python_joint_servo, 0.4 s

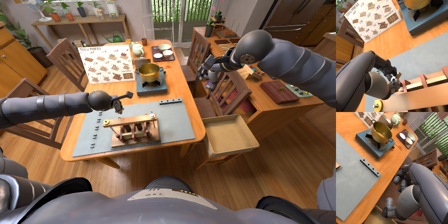R joints 90 47 -76 117 70 -76 45, 518 -119 378, 0 0 -100, 90 43 0, 22, tips 17 21 106, 17 73 108, 6 44 74, -10 40 66, -21 39 60. L joints 84 68 -103 128 38 -78 96, 473 300 211, 1 -1 -100, -90 -44 -1, 9, tips 16 -33 124, 25 -56 125, 6 -57 126, -10 -43 56, -22 -41 51. Torso joints 749. Base. Camera 124 6 701, 59 5 -81, 8 -100 0
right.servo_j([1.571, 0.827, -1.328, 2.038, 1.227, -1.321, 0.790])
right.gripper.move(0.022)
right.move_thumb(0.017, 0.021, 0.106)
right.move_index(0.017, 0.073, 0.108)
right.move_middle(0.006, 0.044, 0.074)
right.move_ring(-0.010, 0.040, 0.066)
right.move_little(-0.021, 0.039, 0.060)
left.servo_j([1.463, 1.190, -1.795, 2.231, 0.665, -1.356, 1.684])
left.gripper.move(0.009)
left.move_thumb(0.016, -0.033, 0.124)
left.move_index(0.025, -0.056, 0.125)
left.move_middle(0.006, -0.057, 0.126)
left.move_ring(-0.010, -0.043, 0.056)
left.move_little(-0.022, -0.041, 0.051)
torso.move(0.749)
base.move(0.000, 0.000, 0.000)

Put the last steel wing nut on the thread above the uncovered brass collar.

right.servo_j([1.571, 0.827, -1.329, 2.036, 1.226, -1.321, 0.789])
right.move_thumb(0.017, 0.021, 0.107)
right.move_index(0.016, 0.074, 0.108)
right.move_little(-0.021, 0.039, 0.059)
left.servo_j([1.454, 1.373, -1.766, 2.359, 0.692, -1.514, 1.830])
left.gripper.move(0.000)
left.move_thumb(0.016, -0.048, 0.119)
left.move_index(0.023, -0.048, 0.123)
left.move_middle(0.006, -0.048, 0.122)
left.move_little(-0.021, -0.041, 0.051)
base.move(0.000, 0.000, -0.001)
